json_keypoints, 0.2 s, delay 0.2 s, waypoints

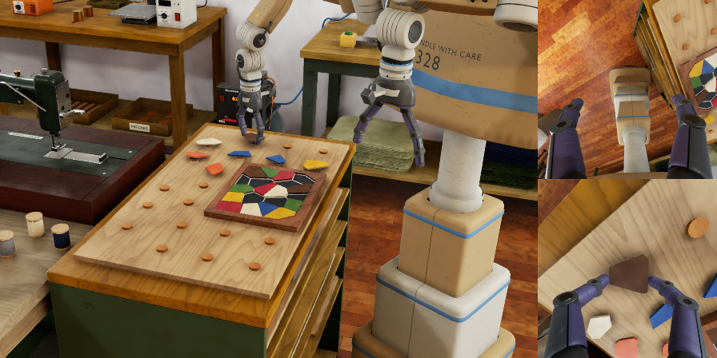R 73 -655 38, 0 0 -100, 19 98 0, 54, tips 0 -33 146, 0 38 147. L 346 18 304, 0 0 -100, 0 -100 0, 126, tips 0 75 146, 0 -74 147. Base. Camera 1379 710 853, -64 -63 -45, -71 71 1
{"right": {"points": [73.2, -654.5, 158.0, 66.0, -691.5, 38.1, 80.0, -618.3, 37.9], "thumb": [0.0, -33.5, 145.8], "index": [0.0, 37.6, 146.8]}, "left": {"points": [346.0, 17.5, 424.4, 345.8, -55.3, 304.3, 345.8, 90.8, 304.6], "thumb": [0.0, 74.6, 146.0], "index": [0.0, -74.1, 146.5]}, "base": [0.0, 0.0, 0.000]}

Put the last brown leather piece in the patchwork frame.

{"right": {"points": [76.5, -649.2, 166.9, 69.5, -684.8, 47.0, 83.0, -614.2, 46.8], "thumb": [0.0, -33.3, 145.2], "index": [0.0, 35.8, 146.7]}, "left": {"points": [346.4, 17.8, 424.4, 346.3, -55.1, 304.3, 346.3, 91.0, 304.5]}, "base": [-0.6, -0.3, 0.000]}
